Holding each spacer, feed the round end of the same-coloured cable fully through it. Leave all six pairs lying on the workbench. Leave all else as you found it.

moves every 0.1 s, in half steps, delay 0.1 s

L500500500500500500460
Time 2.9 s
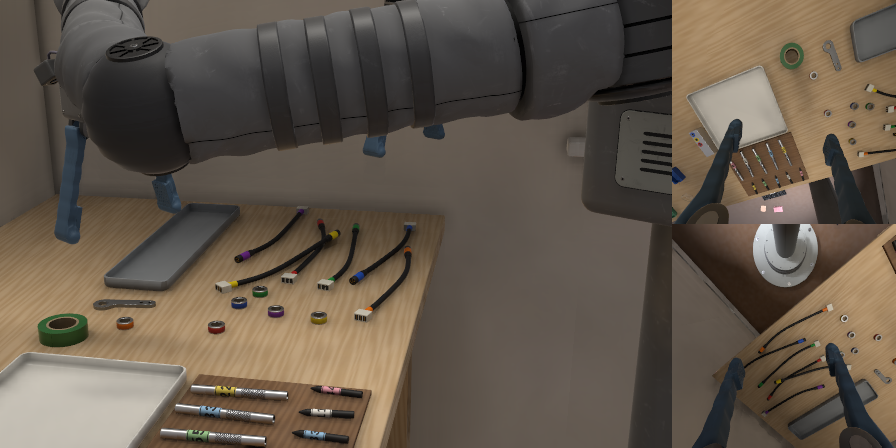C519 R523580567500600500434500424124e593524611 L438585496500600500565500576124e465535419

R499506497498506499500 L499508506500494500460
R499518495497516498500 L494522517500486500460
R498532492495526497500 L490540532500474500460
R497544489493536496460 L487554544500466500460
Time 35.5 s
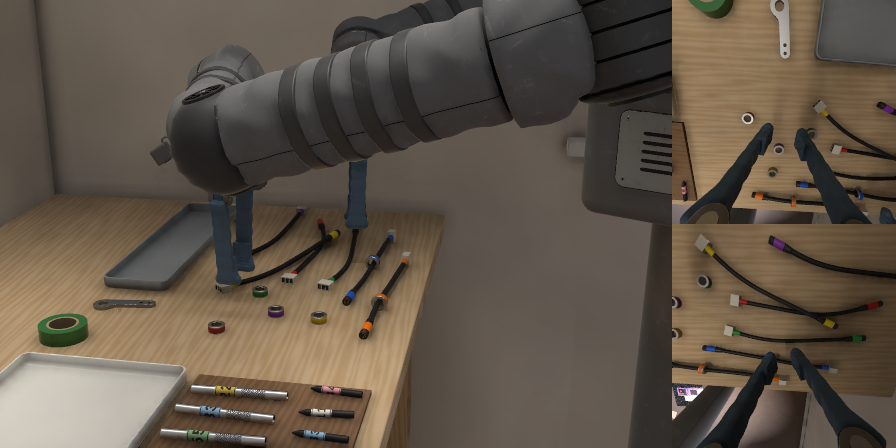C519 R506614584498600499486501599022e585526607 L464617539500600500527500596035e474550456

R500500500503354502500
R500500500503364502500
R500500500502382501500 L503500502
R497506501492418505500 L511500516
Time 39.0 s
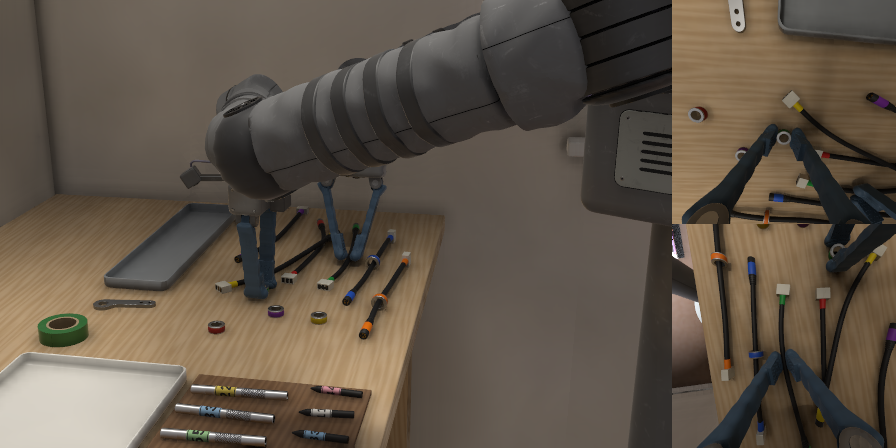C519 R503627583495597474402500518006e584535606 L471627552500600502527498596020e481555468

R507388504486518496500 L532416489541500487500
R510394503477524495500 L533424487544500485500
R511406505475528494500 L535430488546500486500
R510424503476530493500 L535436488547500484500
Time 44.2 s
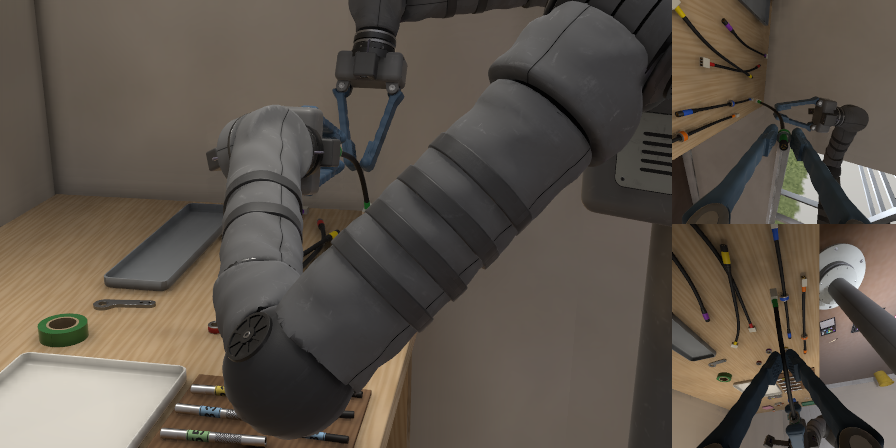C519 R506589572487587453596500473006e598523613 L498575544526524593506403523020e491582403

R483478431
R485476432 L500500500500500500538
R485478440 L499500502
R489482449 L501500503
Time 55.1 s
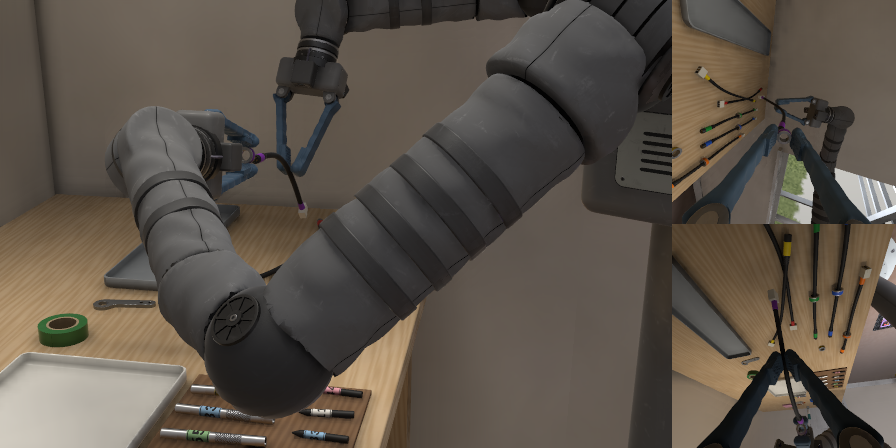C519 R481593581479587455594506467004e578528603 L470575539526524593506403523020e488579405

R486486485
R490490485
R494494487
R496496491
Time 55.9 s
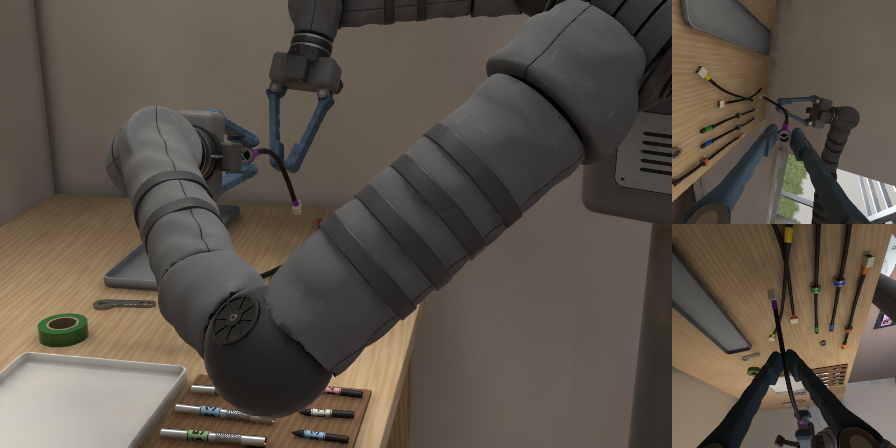C519 R479591577479587455594506467004e576527602 L470575539526524593506403523020e488579405

R498496487
R497496489
hold
hold
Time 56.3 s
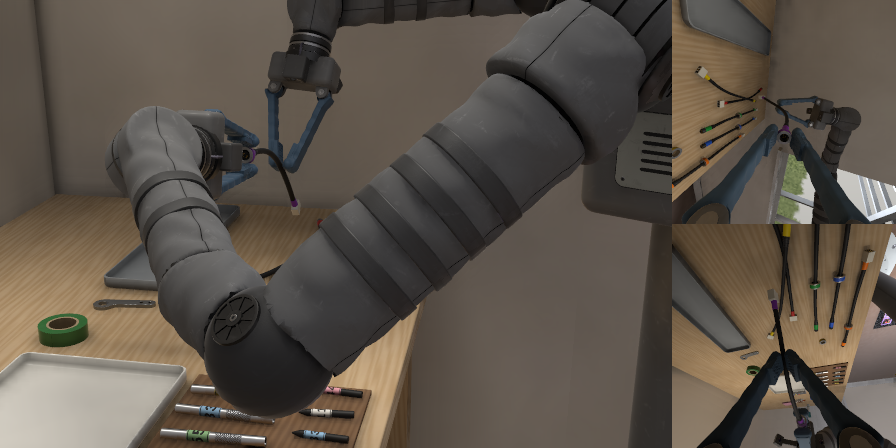C519 R479590576479587455594506467004e576526602 L470575539526524593506403523020e488579405

hold
hold
R498496485
R493494470
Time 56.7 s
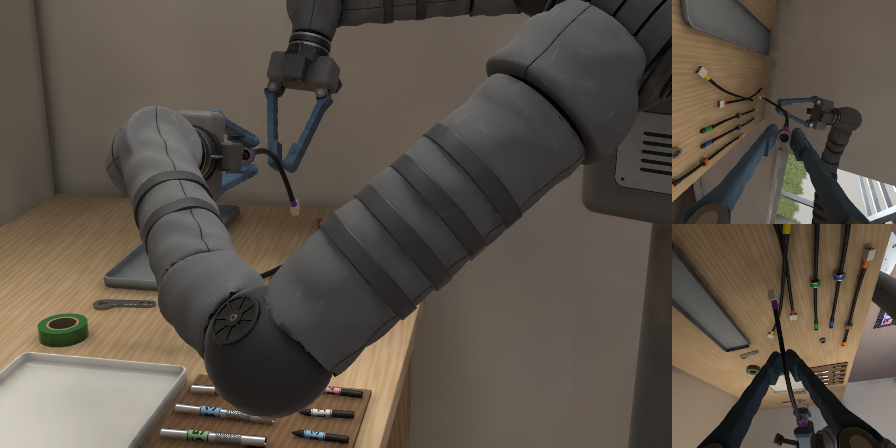C519 R478590575479587455594506467004e575526602 L470575539526524593506403523020e488579405

R489488453
R487486445
R486482438
R487480433
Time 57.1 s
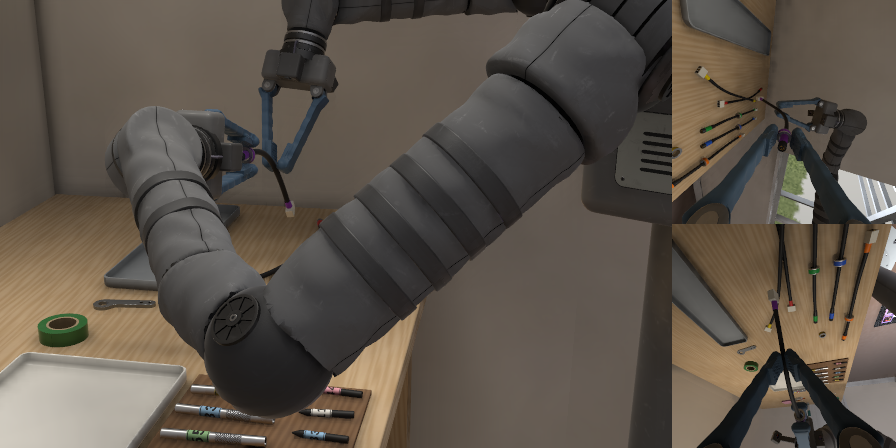C519 R477588568479587455594506468004e574526601 L470575539526524593506403523020e488579405

R485478432499500502500
R483478431 L500500500500500500538
R486478438 L502500501
R489482449 L501500503
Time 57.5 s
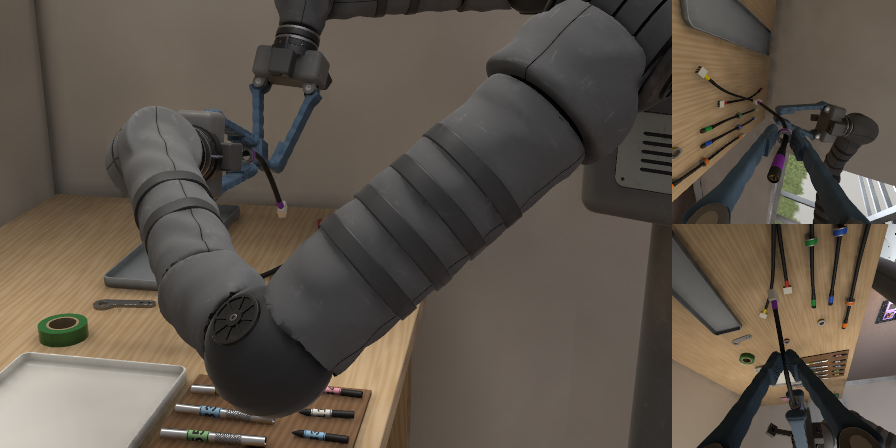C519 R474585557479587455594507468004e571525599 L470575539526524593506403523020e488579405

R494488468
hold
hold
hold
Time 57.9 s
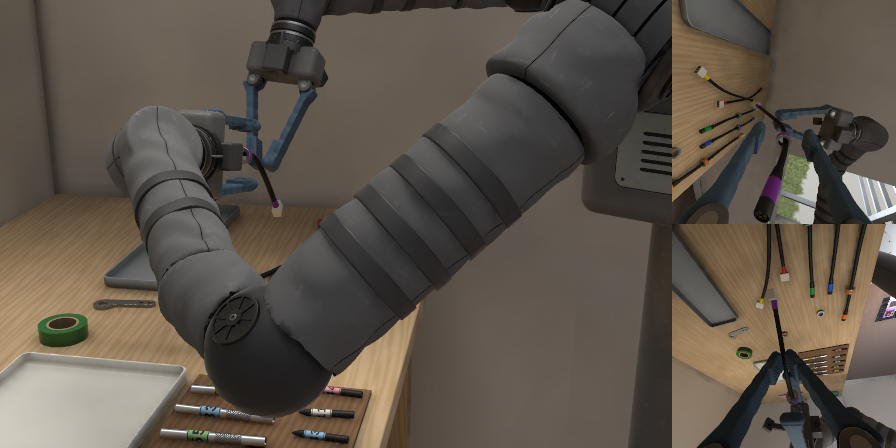C519 R473583552478587455594507468004e569524597 L470575539526524593506403523059e488579405

hold
hold
hold
hold
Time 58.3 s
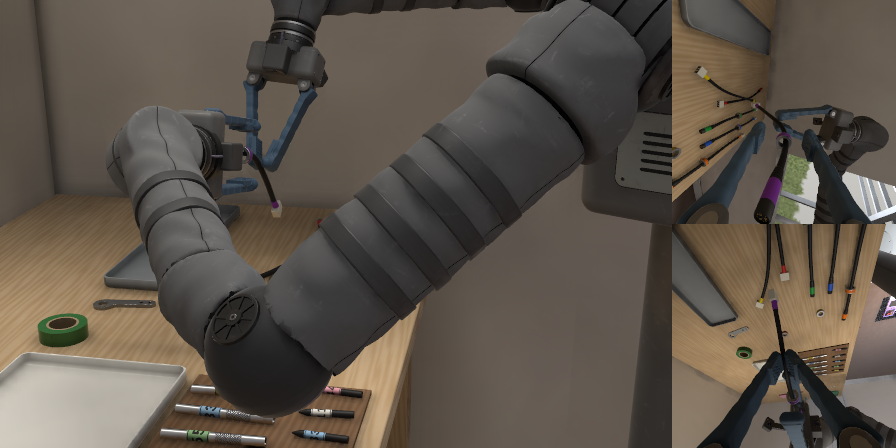C519 R473583552478587455594507467004e569524597 L470575539526524593506403523059e488579405

hold
R503504518 L495494474
R508510537 L489488449
R513516564 L483482424
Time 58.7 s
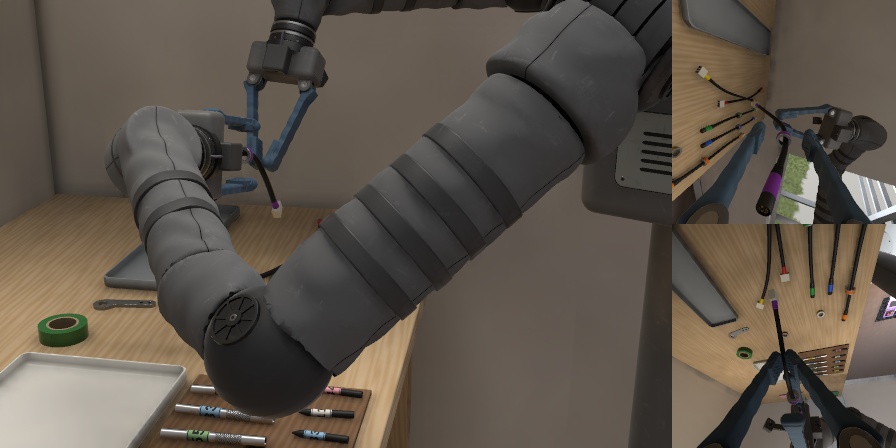C519 R473583553478587455594507467004e569524597 L469575538526524593506403523059e488578405

R512522580 L481482416499500502500
R486530592502504504500 L491498429488500504500
R455538597506508506500 L504518451474500508500
R427548594506510509500 L519538476462502509500
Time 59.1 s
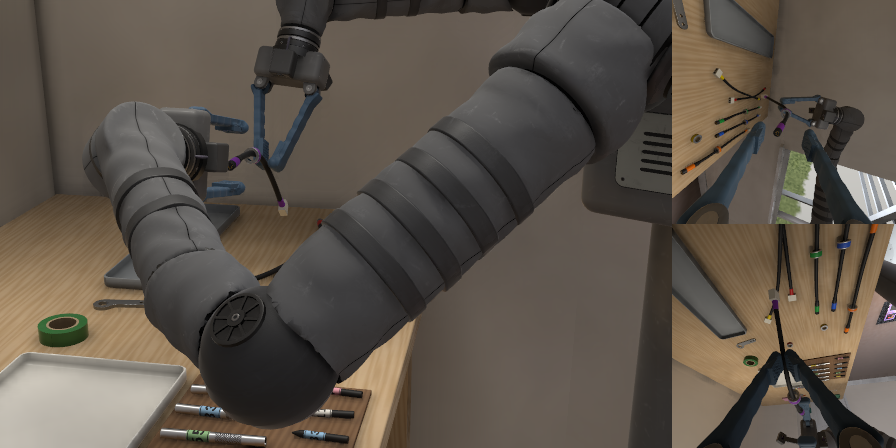C519 R474587566477586455594508467004e572525599 L467573526525528593507404527059e488574394

R416560589509514512500 L526550492455502513476
R426586572511514513500 L529558501452500513500
R442608554512516514500 L529560506451500515500
R463618534520514510500 L529560506450500514500
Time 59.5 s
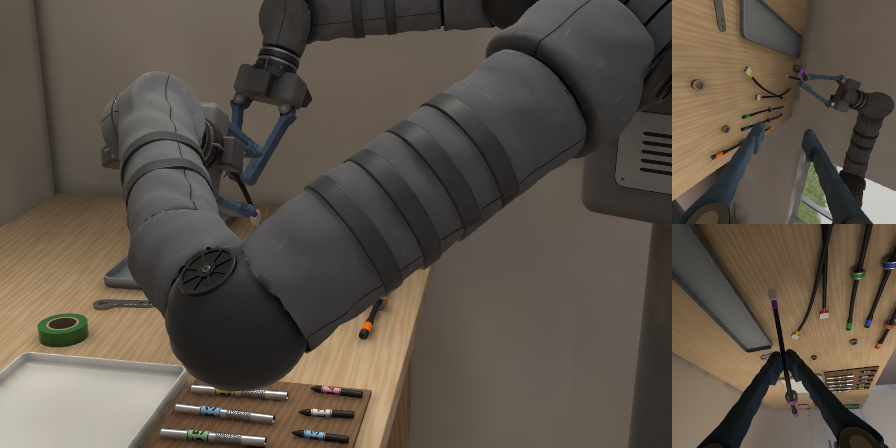C519 R462598579470587460591514461004e564530592 L471581524524550583513413548059e484566392

R477610519527512505500 L528560508450500514500
R486588508538508499500 L530560509450500514500
R491564499544504494500 L528560508450500514500
R495548497547502491500 L529558506448500516500
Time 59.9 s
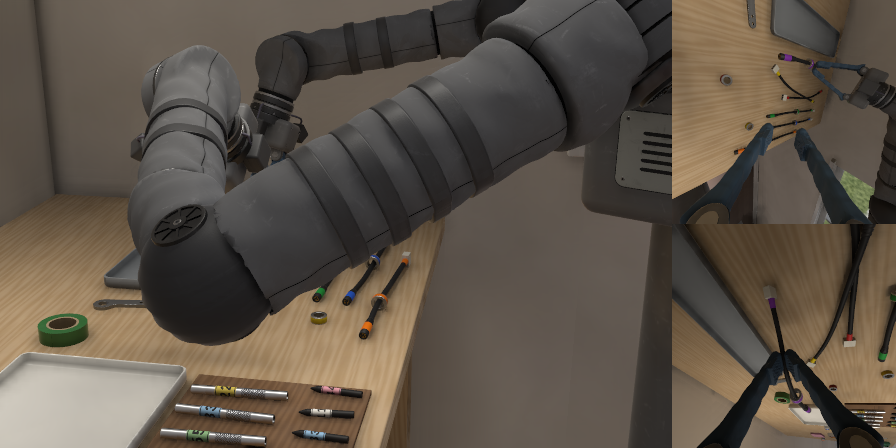C519 R458614582466591475589522459004e561538588 L476591526519572566519431570035e478561400

R496540495549500488500 L529558506448500516500
R499536495549500488500 L531560507450500517500e475486599
R499536495548500487500 L533562508451500515500
R498532496548500487500 L534566509451500515500
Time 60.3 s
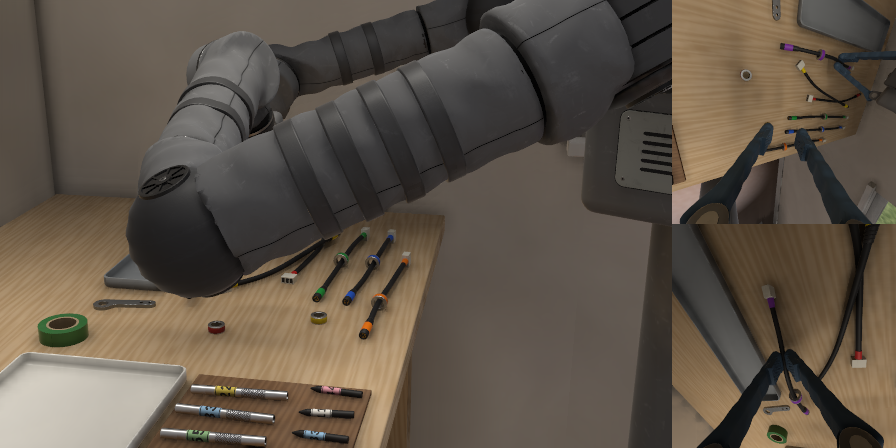C519 R458621581472596500590526465004e557536584 L481600527513589544524454586035e473558414

R498530496545500487500 L537568508450500514500
R499524497539500489500 L540574510450500514500
R499518497531500491500 L542576511451500515500
R498510499525500494500 L540572510458500515500
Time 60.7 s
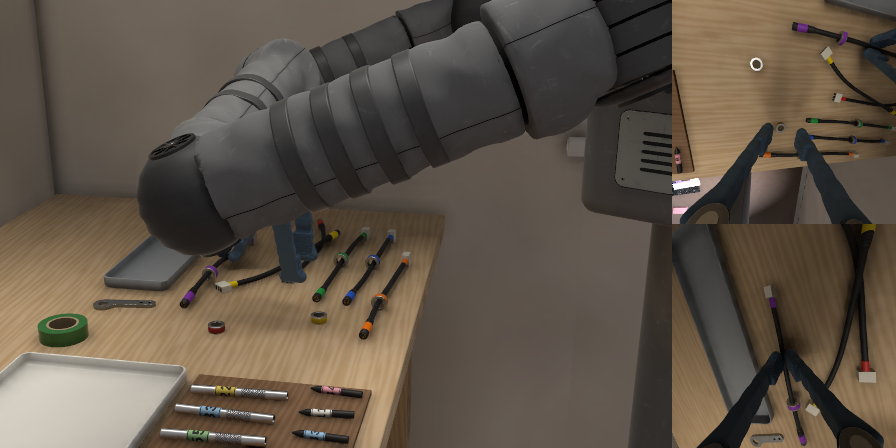C519 R457626581479595523592527471004e550535574 L487612528506598518526481595035e471556432

R498508499516500496514 L536560510468500511500
R498506499511500497500 L524540507480500506500
R501506498
hold
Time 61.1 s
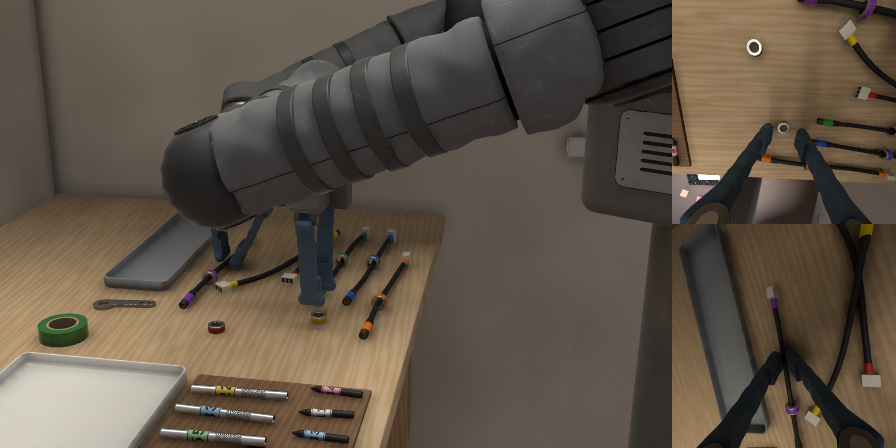C519 R457627581481593531593528474016e546535569 L492621530500600501527499596035e473556447

hold
hold
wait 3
R500472500
R504448500497498501500
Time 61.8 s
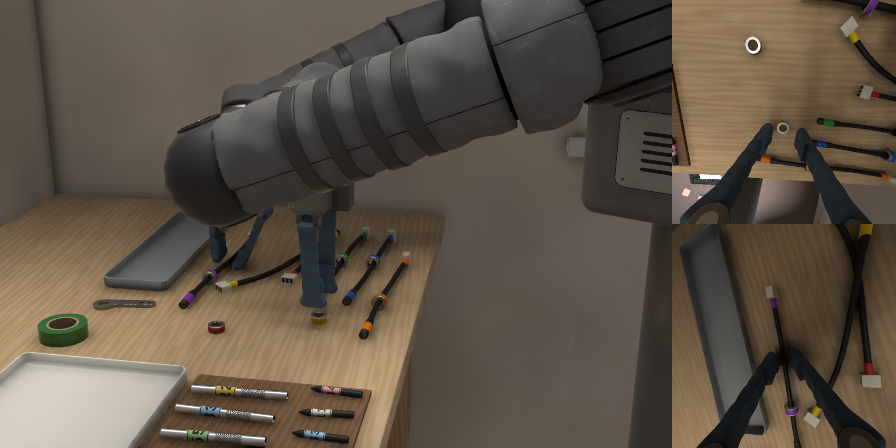C519 R457628580481593532593528474018e546535568 L493621530500600500527500596035e473556449

R520434498487492499500
R541440494475486499500
R556454492464480497500
R564466487460478497500
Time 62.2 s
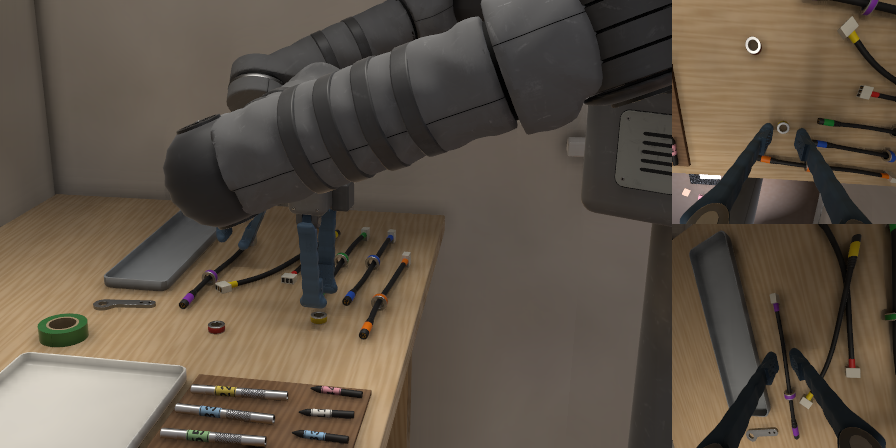C519 R461618580480595524594526477018e550529576 L493621530500600500527500596035e473556449

R561474488462476498500
R554480488467474496500
R536488491483454497500
R519494495499430497500
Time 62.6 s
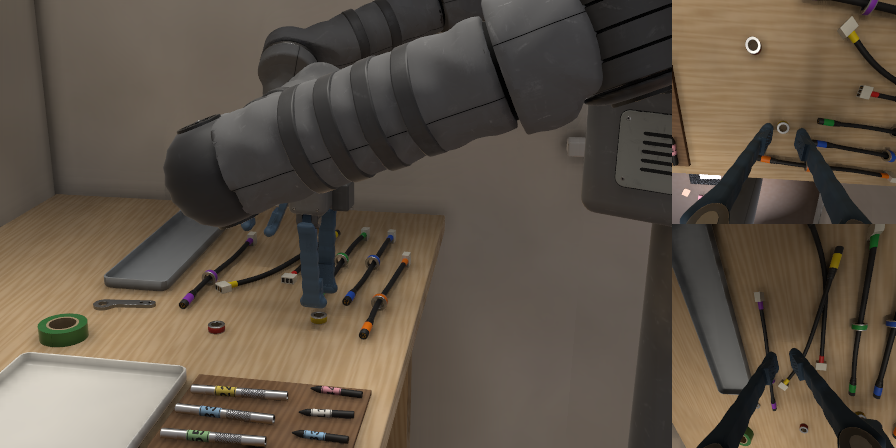C519 R470614578480598503597521485018e561526590 L493621530500600500527500596035e473556449

R508498498513400498500
R503500499521380501500
R502500501527366502500
R500500500528360503500
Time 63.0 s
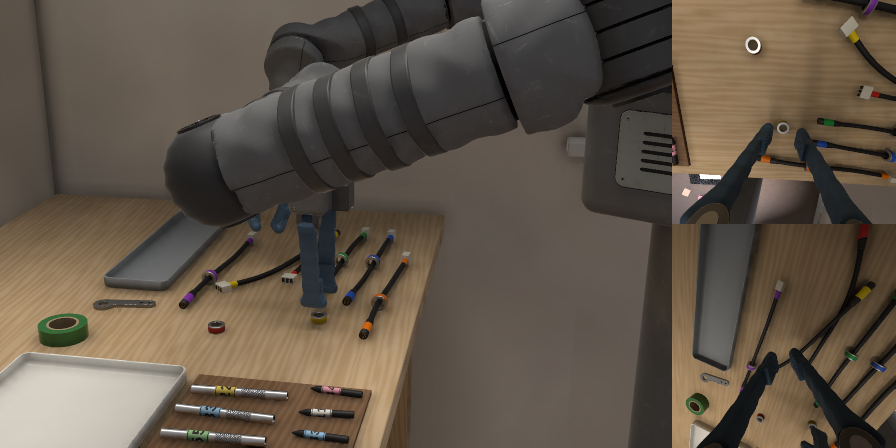C519 R472614578480598498590519538018e563525592 L493621530500600500527500596035e473556449

R500498500528356503500
R500500500529356501500
R500500500529356501500
R500500500529356501500
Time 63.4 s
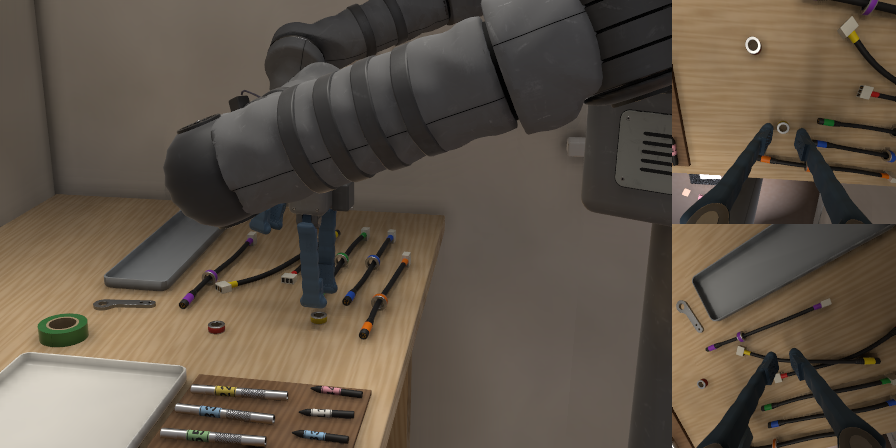C519 R472614578480598498536509593018e563523592 L493621530500600500527500596035e473556449

R500500500528356503500
R500500500528360503500
R500500500527370502500
R500500500522388502500
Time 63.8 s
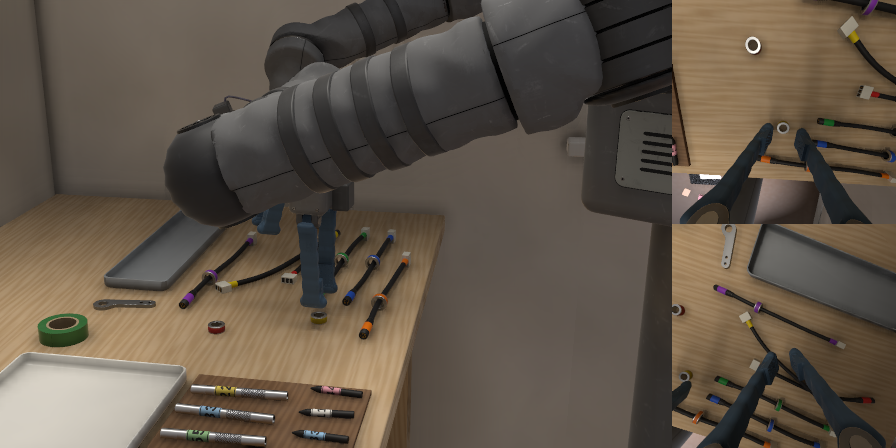C519 R472614578480598498459493591018e562522591 L493621530500600500527500596035e473556449

R505506499509418501500
R512514496494448499500
R519522495483470497500
R522524495476480497500
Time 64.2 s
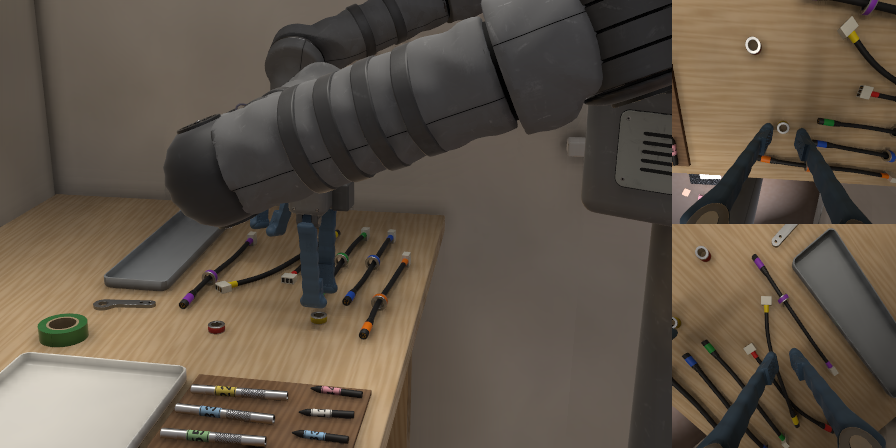C519 R473615577481598494424490564018e563522592 L493621530500600500527500596035e473556449

R520520494477486495500
R518518494480488498500
R511520497488492497500
R509524501
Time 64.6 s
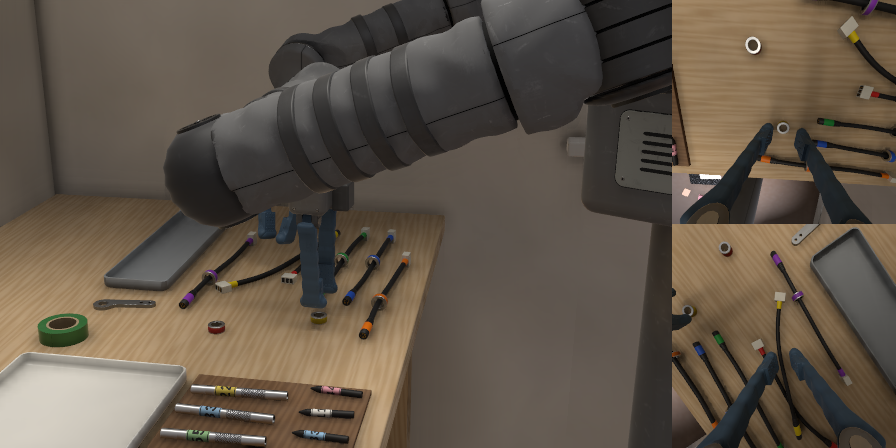C519 R476618576484597481419498558018e565527593 L493621530500600500527500596035e473556449

R504520500
hold
hold
hold
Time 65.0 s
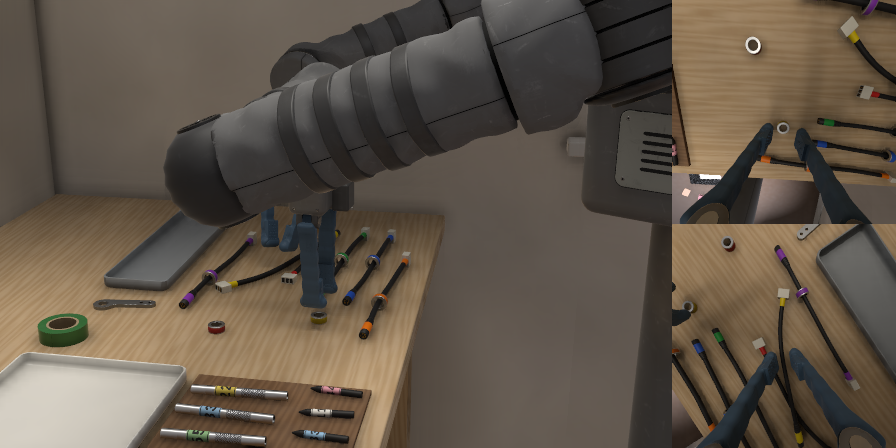C519 R477621577485597479418500557018e565530593 L493621530500600500527500596035e473556449

hold
R498522499500504500496 L500518500
R499540497500508500500 L498536499e512528496
R499550497 L499550497
R499544497 L498548499
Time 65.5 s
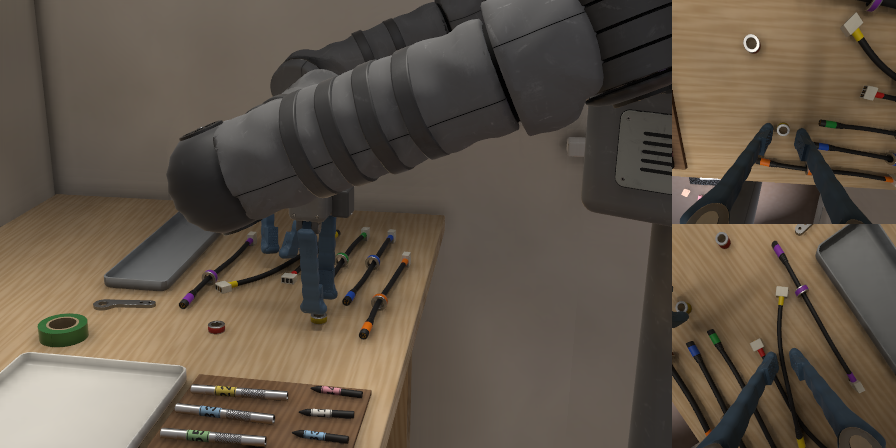C519 R476625576485597479419500559018e565532593 L493625530500600500527500596035e474557449

R498530499 L500534500
hold
hold
R500506500500500500493 L500506500500500500490
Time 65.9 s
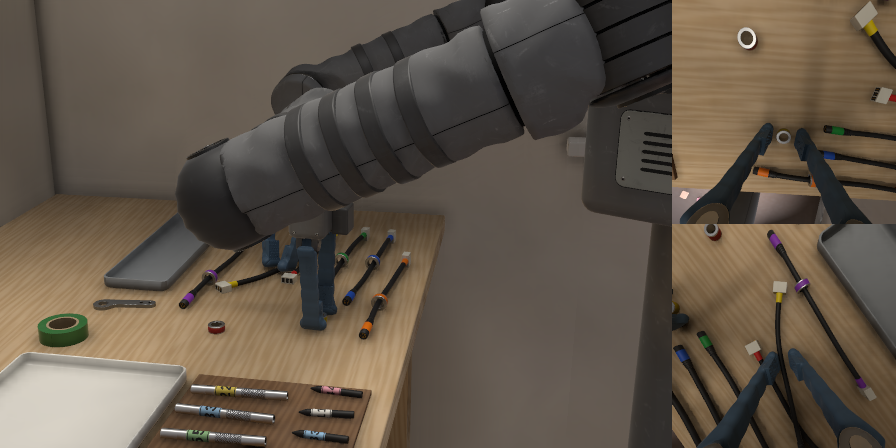C519 R476629576484597479420500560014e564535591 L493629530500600500527500596035e476561448

R500506500500500500493 L500508500500500500490
R500506500 L500508500500500500490
hold
hold
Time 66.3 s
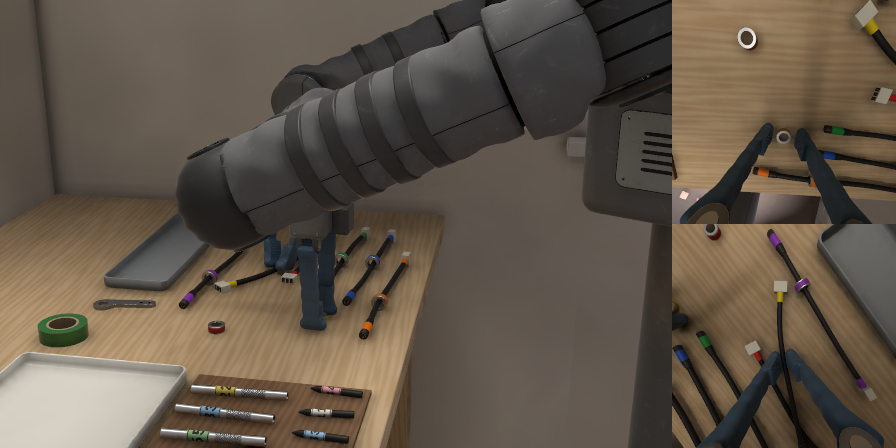C519 R476629576484597479420500560007e564535591 L493629530500600500527500596031e476561448

L500508500500500500475
hold
hold
R500478500 L497480501503500499500
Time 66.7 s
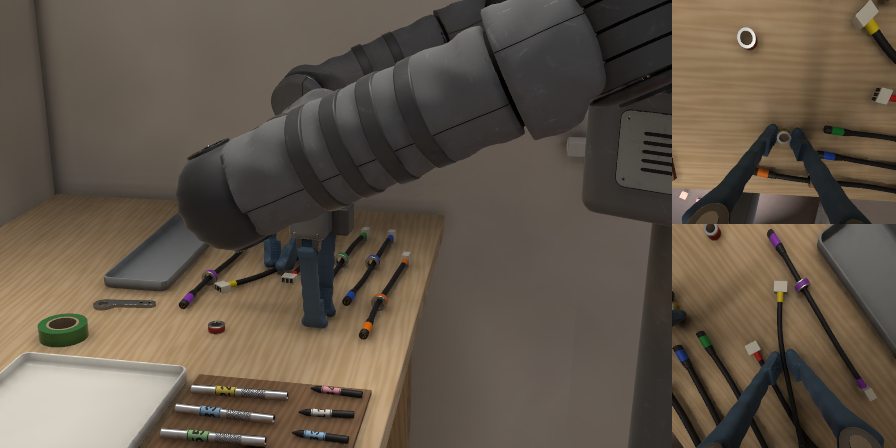C519 R476629576484597479420500560007e564535591 L493629530500600500527500596021e476561448

R500450500 L495452501509500496500
R502412501496504500500 L485422505522500495500
R503390502490508497500 L479410508534500490500
R506388506482516491500 L472414511542500488500
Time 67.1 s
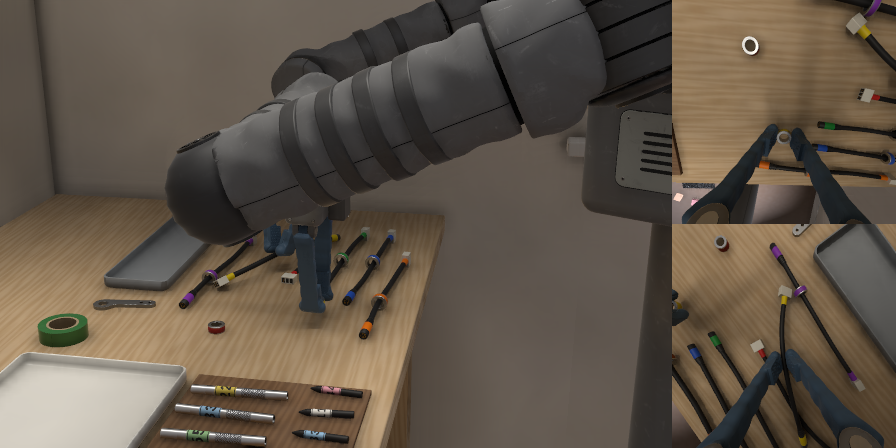C519 R476621576484596479421500561007e565531593 L491622530501600507527493596021e474559445

R508396507474520489500 L471424513546500486500
R509408508471522487500 L471432513548500487500e502522408
R509424508472526485500 L471438513548500487500
R504448505476544481500 L469440512548500487500
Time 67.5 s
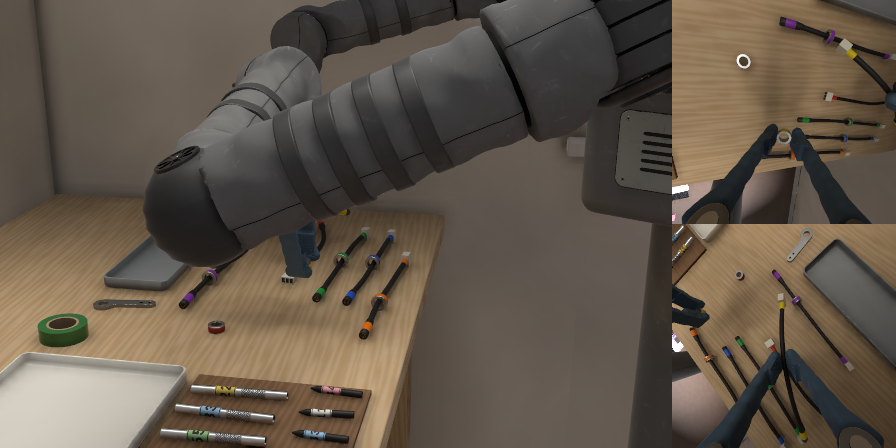C519 R478605578487594468428513568007e567524596 L487610532509595531525468591021e472559432

R503474502482564472500 L468440511548500487500
R502490501484590465500e497488498 L469440512548500487500
R500496500485608456500 L470440510549500488500
R500498500483620450500 L470440510549500488500
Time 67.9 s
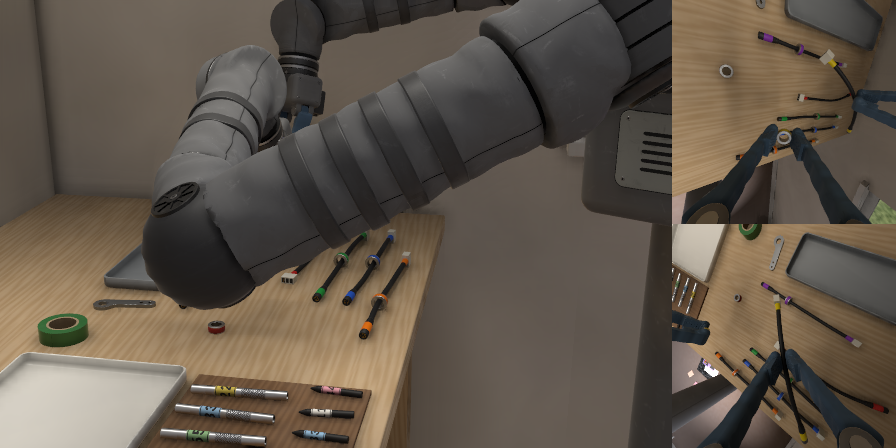C519 R478600578487592463461530587007e568522596 L482600534516583554522444580021e474563419

R500500500483624447500 L469440509549500488500
R500502500483626447500 L469440509548500487500
R500500500484626448500 L469440509548498487500
R500500500484626448500 L469440509548498487500
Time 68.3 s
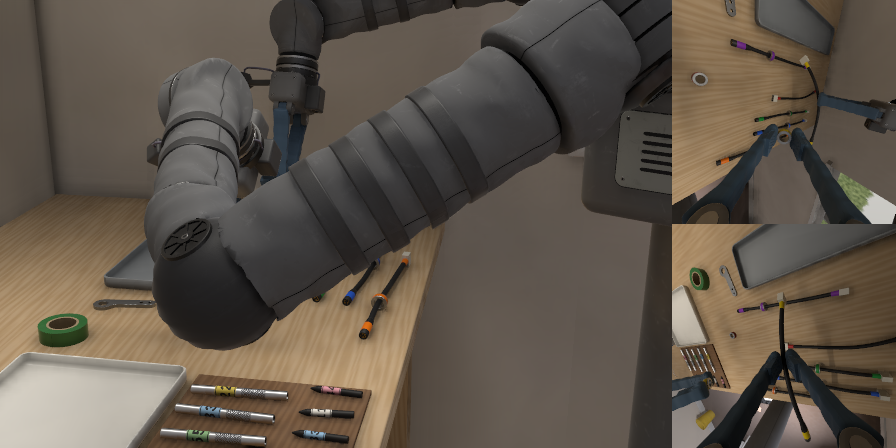C519 R478600578488592462533540586007e567521595 L478591536521565573518424562021e478567409

R500500500484628448500 L469440509549498488500
R500500500483628447500 L469440509549500488500
R500500500484626448500 L470442507548500487500
R500498500484616453500 L474450508539500489500
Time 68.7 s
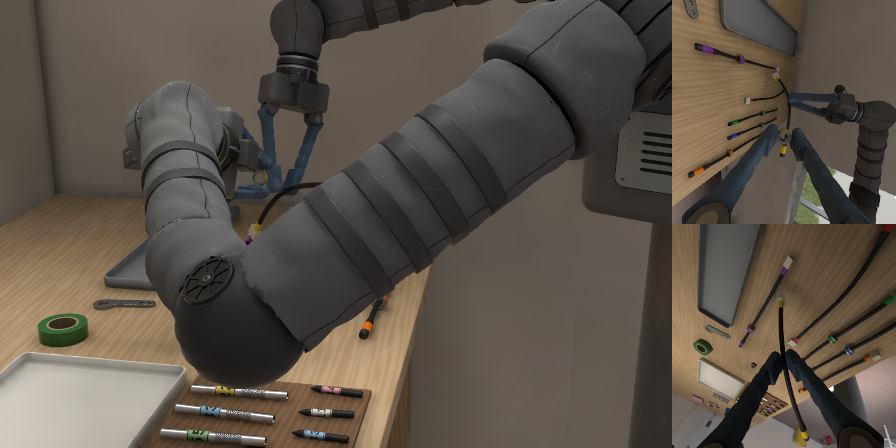C519 R478600578488592463589527538007e567520595 L473581537525542588512409540021e483572403

R502496501485600458500 L480460506531498491500
R509486512482574468500 L487476506520498494500
R518474525480550479500 L494490506
R522466530478532487500 L499498506
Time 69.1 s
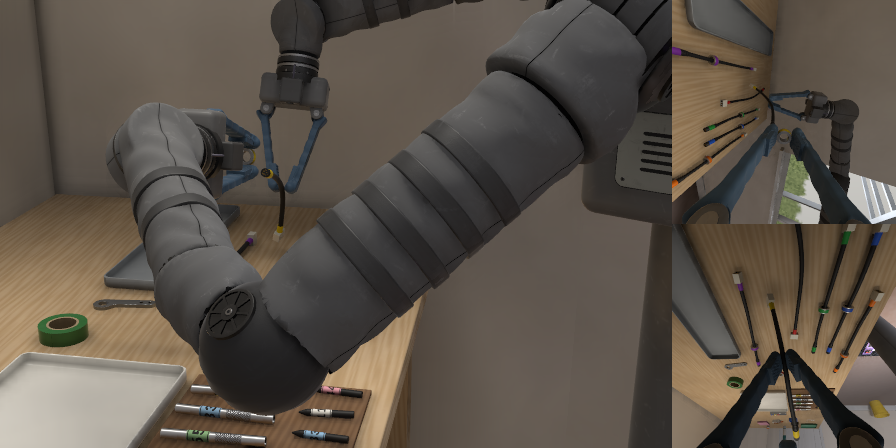C519 R479599579488591461599507486007e567519595 L470575538526525593507403524021e487577404

R521466527479520492500 L500500504502500501500
R513474513 L501500503
R506484501492506498500
R501492491
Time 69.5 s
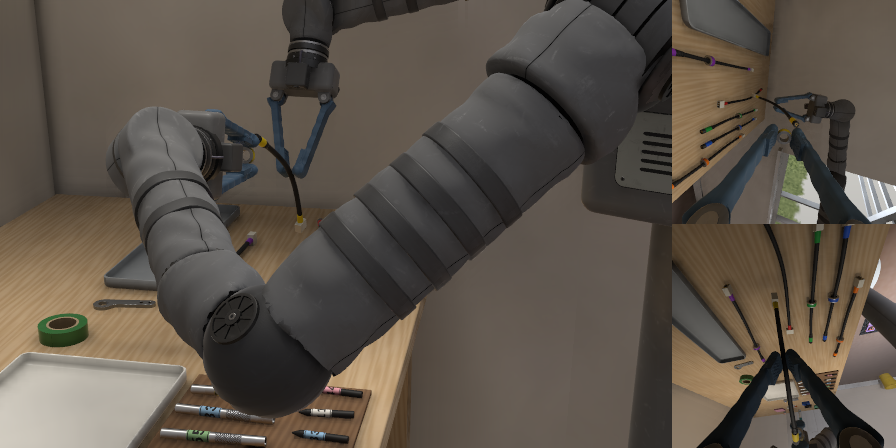C519 R482594583487588453597501474007e570518598 L470575539526524594507403523021e487578404

R497496489
hold
hold
R499498497
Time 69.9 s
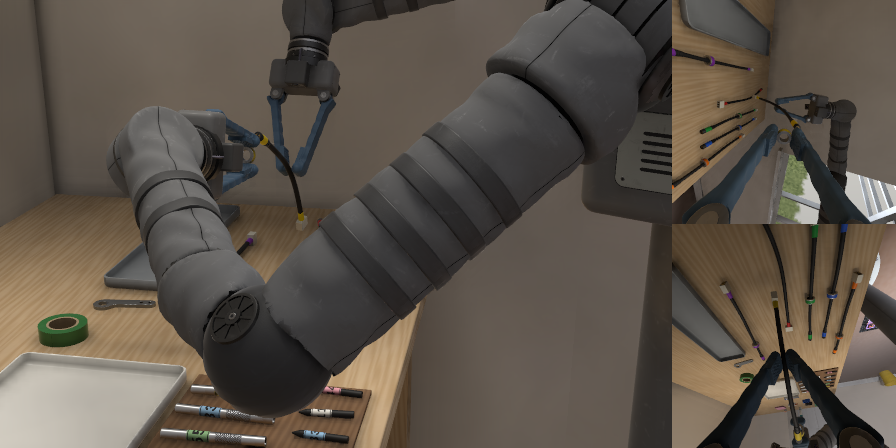C519 R481593581487587453596500473007e570518598 L470575539526524593507403523021e487578404

hold
hold
hold
R498500499504500500500
R495498497510498499500
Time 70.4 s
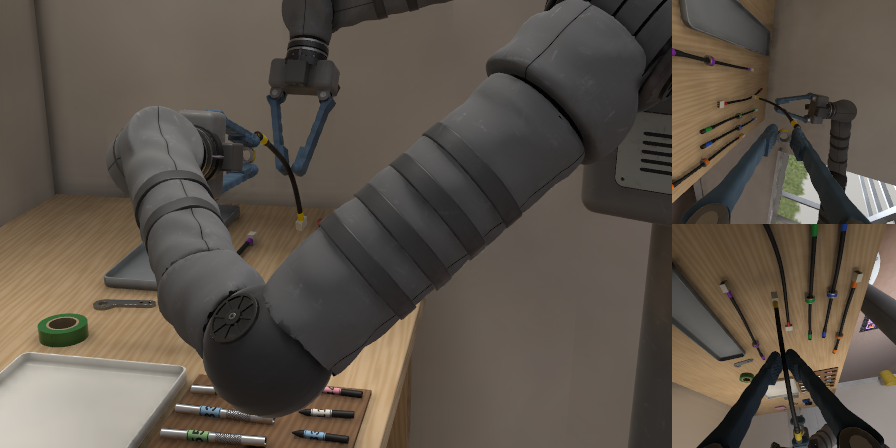C519 R481593581487587453596500473007e570518598 L470575539526524593507403523021e487578404

R492498493516496496500
R492498490521496496500
R491498492521498496500
R494498494518498497500
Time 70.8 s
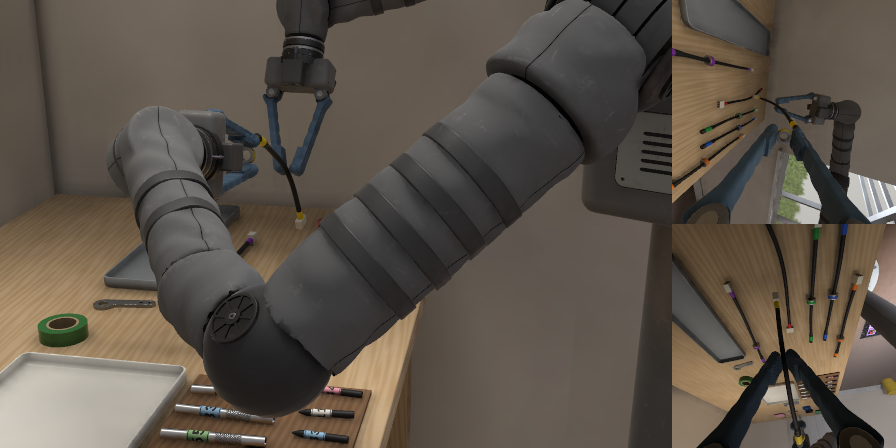C519 R480593580489590459597501474007e569515597 L470575539526524593507403523021e487578404

R494498494
R496498495
hold
hold
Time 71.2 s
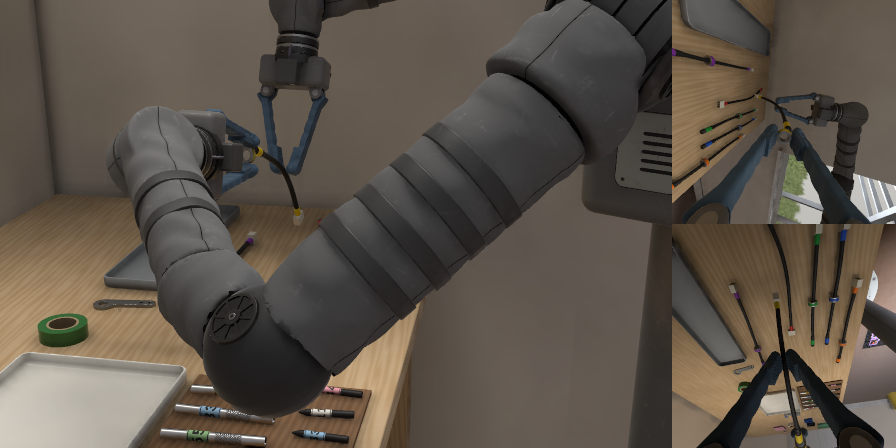C519 R479593579490594466597501475007e567513595 L470575539526524593507403523021e487578404

hold
hold
hold
hold
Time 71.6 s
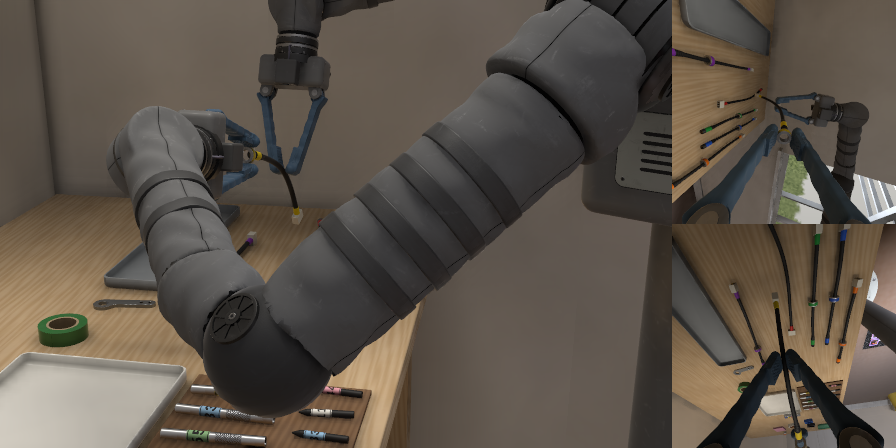C519 R479593579490594466597501475007e567513595 L470575539526524593507403523021e487578404

R499498490
R497498482
R495496478
R496496479
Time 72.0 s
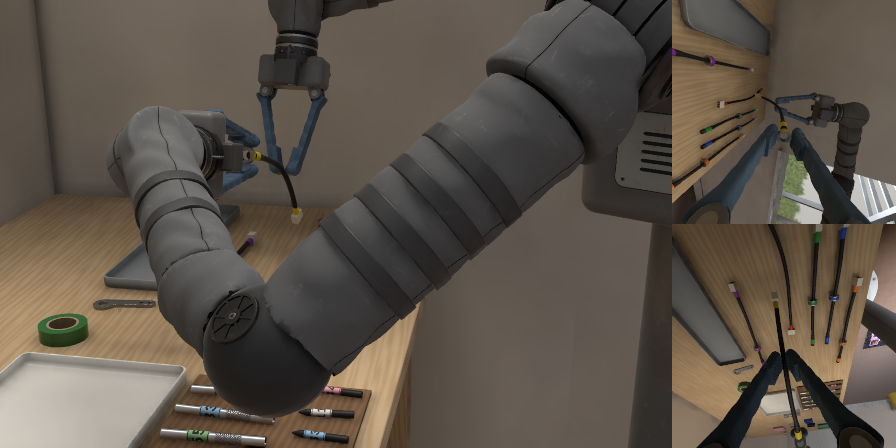C519 R479592578490594466597501475007e567512595 L470575539526524593507403523021e487578404

R497496482
R496496484
R497496486
R497496489
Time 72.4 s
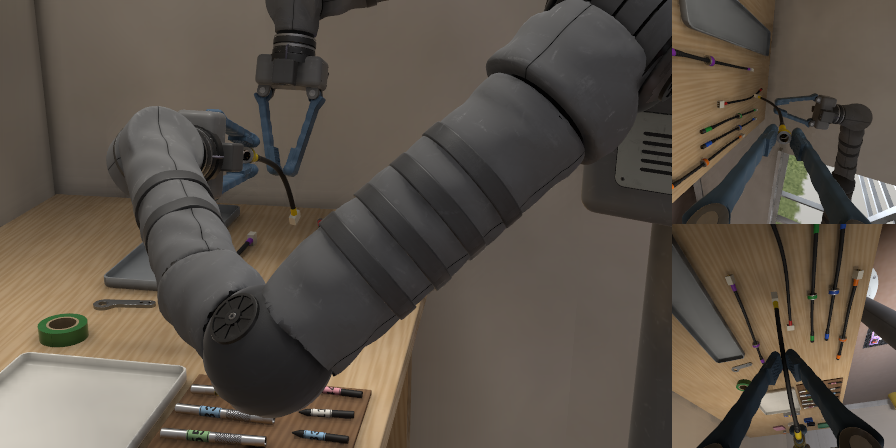C519 R479592575490594466597501475007e566512594 L470575539526524593507403523021e487578404

hold
hold
R499500497
hold
